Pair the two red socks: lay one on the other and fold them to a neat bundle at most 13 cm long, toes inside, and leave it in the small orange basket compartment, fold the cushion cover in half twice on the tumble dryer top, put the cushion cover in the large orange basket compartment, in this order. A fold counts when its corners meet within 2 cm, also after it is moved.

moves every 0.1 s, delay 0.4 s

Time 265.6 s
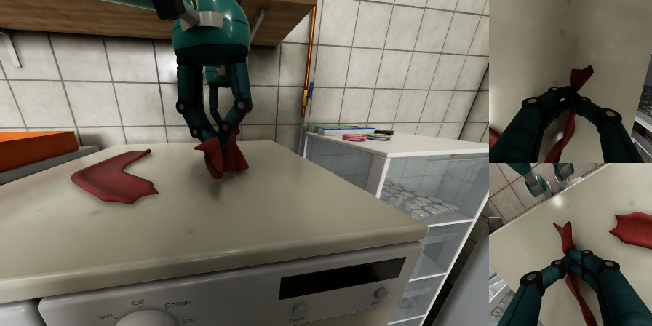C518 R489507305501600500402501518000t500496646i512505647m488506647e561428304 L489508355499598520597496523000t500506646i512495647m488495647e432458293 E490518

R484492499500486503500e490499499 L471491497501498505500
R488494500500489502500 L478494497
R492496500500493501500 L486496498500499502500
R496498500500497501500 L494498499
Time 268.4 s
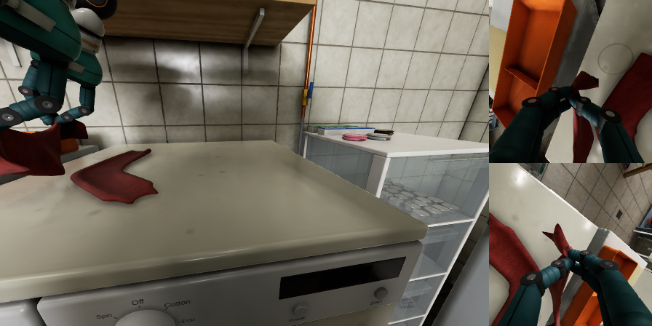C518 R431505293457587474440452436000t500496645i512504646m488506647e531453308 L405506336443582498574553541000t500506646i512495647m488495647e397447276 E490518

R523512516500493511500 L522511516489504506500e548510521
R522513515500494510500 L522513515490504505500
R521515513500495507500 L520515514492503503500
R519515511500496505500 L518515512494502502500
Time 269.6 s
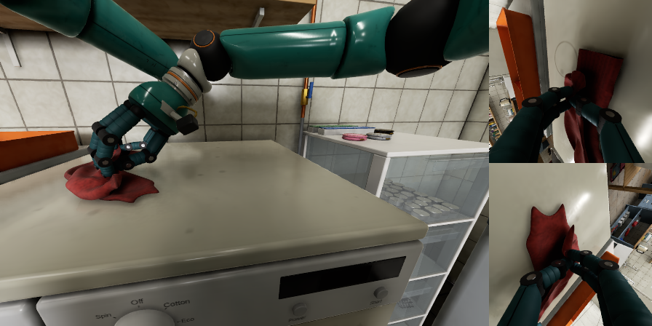C518 R451521309438570463473437427000t500496645i512504646m488506647e561479313 L425522351428567481566574511000t500506646i512495647m488495647e442466294 E490518

hold
hold
Rt500527482m500477487 Lt500472482m500522488
Rt500516489i500490493m500487492 Lt500483489i500512493m500512493
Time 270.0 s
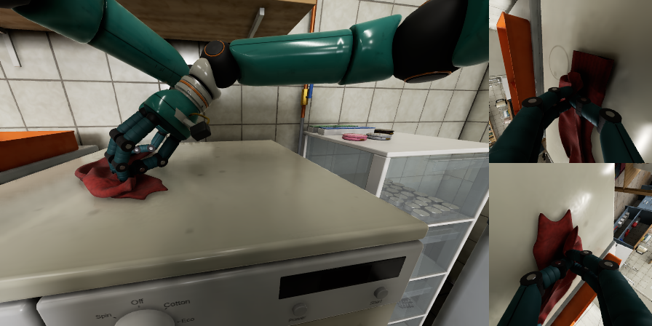C518 R453523310438570463473437427000t500496645i512504646m488506647e562478313 L428523353428567484566574515000t500506646i512495647m488495647e443466294 E490518

Rt500493498i500509499m500507498 Lt500505497i500492498m500493498
Rt500477500i500521500m500520499 Lt500521500i500480500m500479500
Rt500474501i500525501m500523500 Lt500525501i500476501m500476501
Rm500519501 Lt500521501m500480501
Rt500492500i500509500m500509500 Li500491500m500491500
Rt500497500i500502500m500502500 Lt500510501m500498500
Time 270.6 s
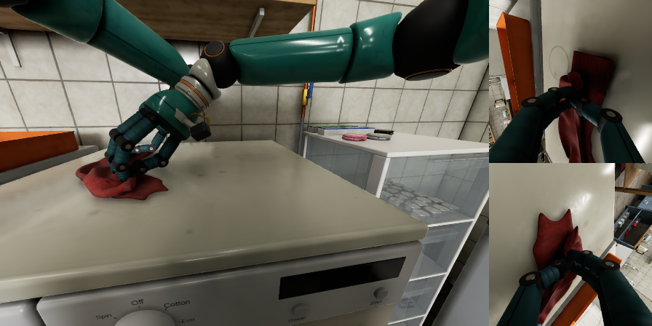C518 R453523310439570463473437427000t500493644i512507645m488508646e562478313 L427523353428567484566574515000t500507644i512493645m488493645e443466294 E490518

R500501501 Lt500510502
R502499502t500497501 L502501501t500510502
R504496503 L504498502501500500500t500511502
R506493505t500497501 L508495504503500500500t500511502
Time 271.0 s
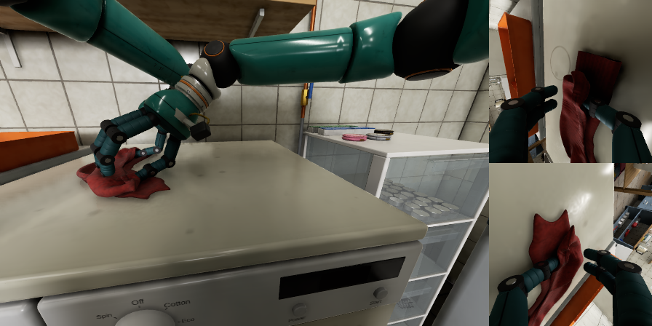C518 R453523310438569463473437427039t500473645i512528646m488528646e562479313 L427523353428567484566574515036t500524644i512472647m488471646e443466294 E490518

R509490506 L511492506504500500500t500510502
R513487505501499500500t500501500 L512489506505499500500
R518486503502498499500 L511489503506497499500t500502501
R525484498504496497500 L510491498505494497500t500495500
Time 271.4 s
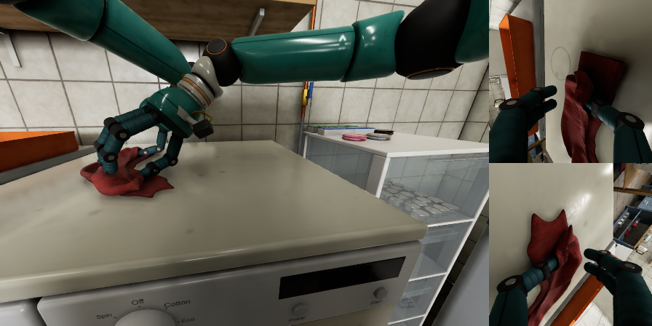C518 R455521311439570463473437427041t500470646i512528646m488528646e563478313 L429521354428568485566574516042t500530645i512472647m488472647e444465294 E490518

R532482493506494494500e520477499 L508493494505490495500t500493499
R538480489508491493500e524472497 L507494492504487493500t500494499
R542480486509490492500 L506495490503486493500
R543480486510489492500 L506495489504486493500
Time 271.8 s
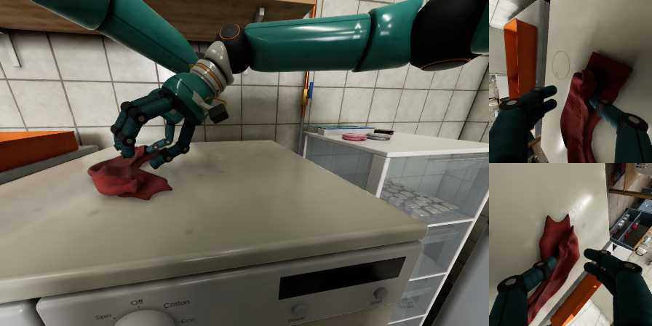C518 R463515312441572463474440424040t500471646i512528646m488528646e570474313 L434517355430570487566571525047t500535646i512472647m488472647e446463294 E490518

R543480486510489491500 L506496488506486493500t500499500
R543480486510489491500 L505496488507485494500
R542482486510489491500e524476488 L505496488508485494500
R540484488509489491500e520477488 L506496488508486493500
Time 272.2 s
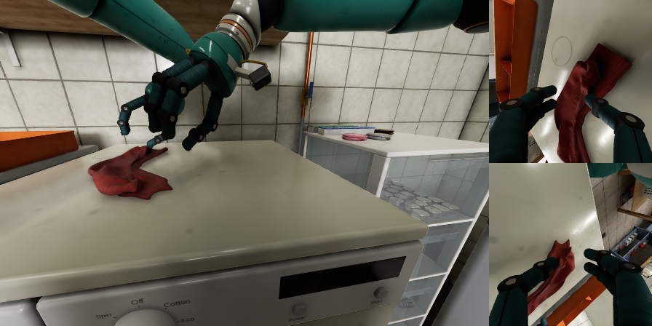C518 R481507307455583467480454413040t500471646i512528646m488528646e581462311 L437515350441578479566562543041t500530646i512472647m488472647e443460294 E490518

R538485489509489491500e519480488 L506495488508486493500
R536487491510489491500 L506497488508485494500
R535489492510489491500 L506497488508485494500
R534489492510489491500 L506499488508485494500
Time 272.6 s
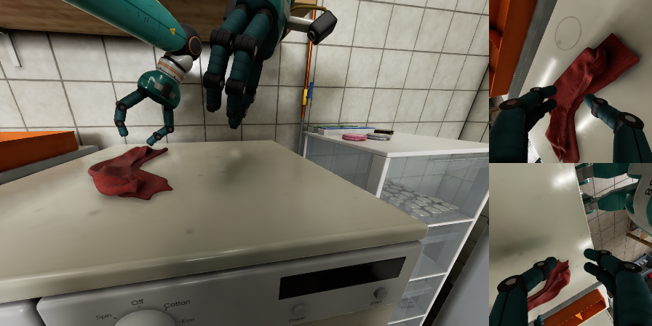C518 R500499301471592475490471405040t500471646i512528646m488528646e591452306 L440514345454586478560549564041t500529646i512472647m488472647e432454292 E490518

R534490492510489491500 L506502487507484495500
R532491493510490492500 L506502487506484496500
R529492494509491492500 L507500487506483498500
R522494495506493494500e510490489 L507497487505483499500
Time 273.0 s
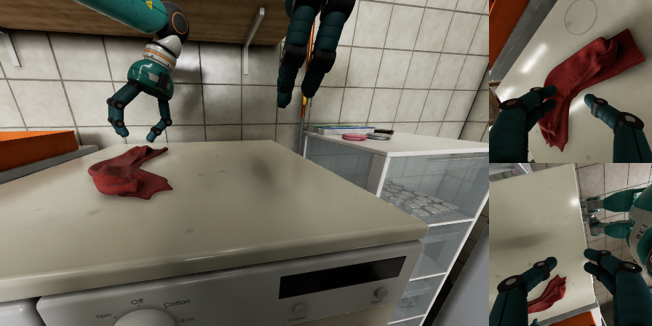C518 R516494298486598486503487401040t500471646i512528646m488528646e599446300 L443513340467592480547534581041t500529646i512472647m488472647e420451289 E490518

R514496496503496496500 L507496487505483499500
R506498498502498498500 L507498487505482499500
L507501486504482499500
L507501486504483499500
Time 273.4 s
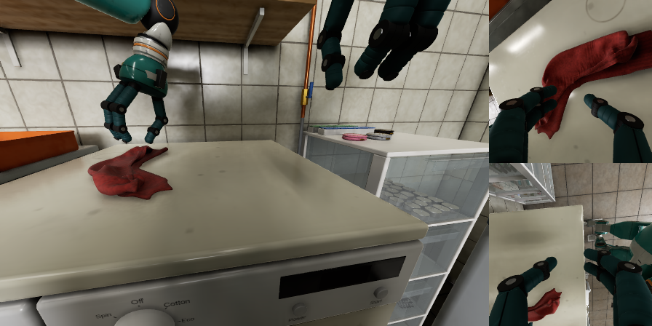C518 R529490295498600499516499401040t500471646i512528646m488528646e605441295 L446513334475595482526524593041t500529646i512472647m488472647e413449286 E490518

L507501487505483499500
L508501487505483499500
R500500500 L508502486505483499500
L508502486505483499500e491493493
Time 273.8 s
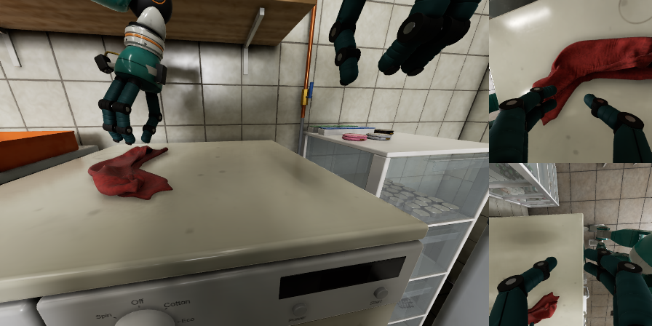C518 R531490295500600501518501402040t500471646i512528646m488528646e606441294 L449513328481597484501517599041t500529646i512472647m488472647e408447283 E490518

L507501487504482499500
L507501486504482499500
L507501486505483499500
L507501487505483499500
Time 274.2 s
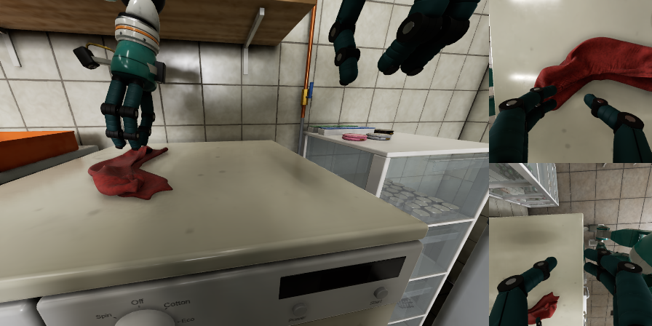C518 R531490295500600500518500402040t500471646i512528646m488528646e605441294 L453513322486598488476508597041t500529646i512472647m488472647e404445281 E490518

L507501487505483499500
L507502486504483499500
L508502486504483499500
L508501486505482499500
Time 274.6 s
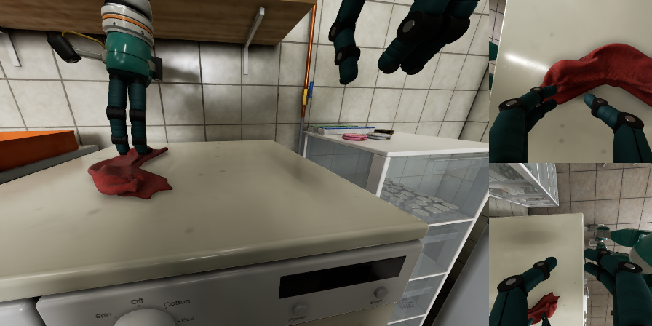C518 R531489295500600500518500402040t500471646i512528646m488528646e605441294 L456514317490599492451502587041t500529646i512472647m488472647e401443278 E490518

L507501486505483499500
L507502487504484499500
L506502488504485499500
L505501492503488499500
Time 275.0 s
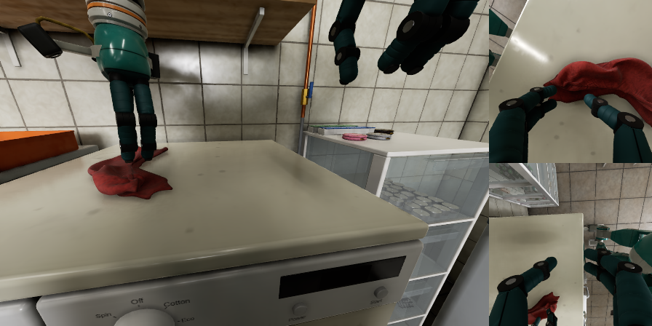C518 R531490295500600500518500402040t500471646i512528646m488528646e605441294 L459514311493600498430496571041t500529646i512472647m488472647e399442276 E490518

L503500495502493500500
L501500497501497500500
hold
hold
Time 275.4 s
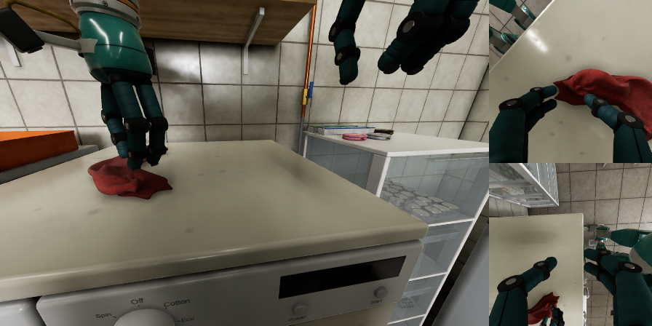C518 R531490295500600500518500402040t500471646i512528646m488528646e605441294 L462515306494600503416494554041t500529646i512472647m488472647e398440275 E490518

hold
L501506502
L502512503e504502504
L503517503
L503520504
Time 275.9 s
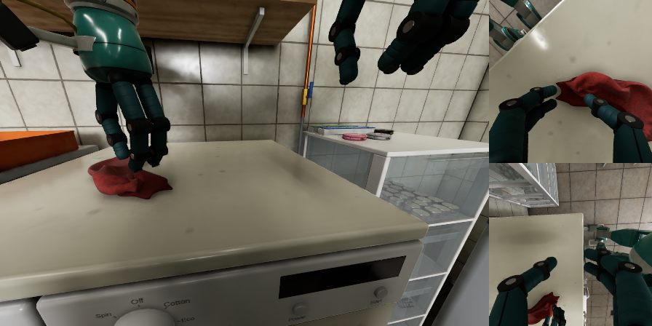C518 R531490295500600500518500402040t500471646i512528646m488528646e605441294 L462515305494600504415493551041t500529646i512472647m488472647e398440274 E490518

L502521503
L501515502
L500510501
L500505500
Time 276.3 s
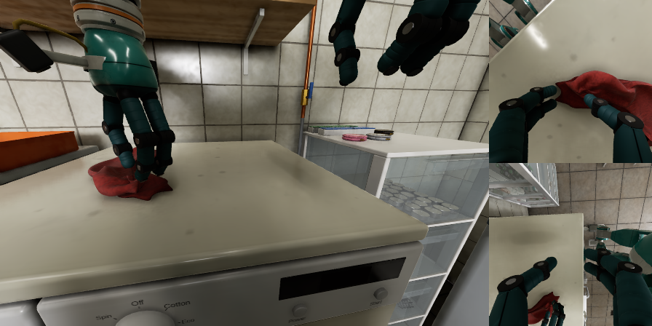C518 R531490295500600500518500402040t500471646i512528646m488528646e605441294 L463521306494600504415493552041t500529646i512472647m488472647e400443277 E490518

L500503500
hold
hold
L498502501t500495500i500504501m500505500
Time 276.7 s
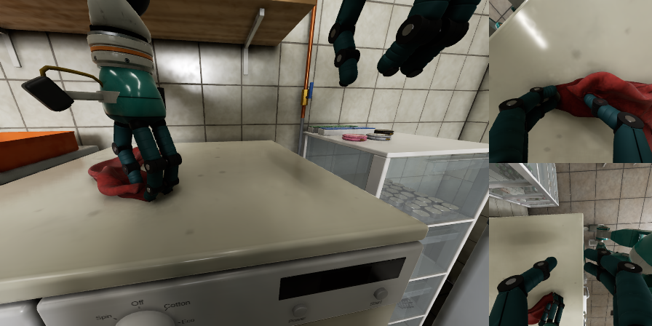C518 R531490295500600500518500402040t500471646i512528646m488528646e605441294 L464527307494600504415493552040t500529646i512472646m488472647e400446278 E490518

L497502502
L496502502t500495500m500505500
L495502502t500495500i500504500m500505500
L495502502t500495500i500504500m500505500
L496502502t500495500i500504500m500505500
L496501502t500496500i500504500m500505500
